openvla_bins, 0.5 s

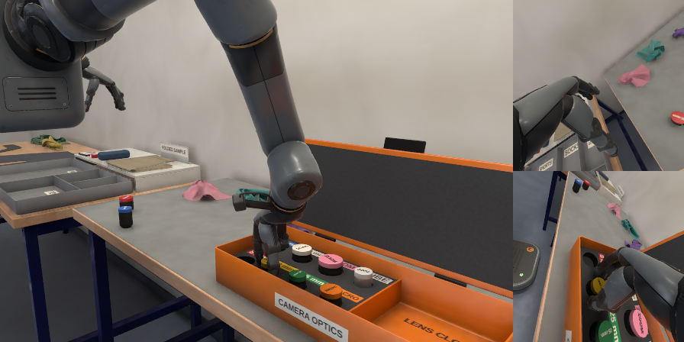R 22 172 768, 1 98 21, -21 -20 96, 44, tips 17 16 124, 26 77 125, 6 77 125, -13 40 66. L -503 -211 1352, 0 98 22, -74 15 -66, 96, tips 17 13 122, 29 -106 123, 6 -107 125, -18 -107 121. Camera 397, 0 -98 -21

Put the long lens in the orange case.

128 107 124 128 128 128 147 128 124 128 129 133 128 128 133 128 128 128 128 128 128 128 128 128 128 255 128 128 128 128 128 128 128 128 128 128 128 128
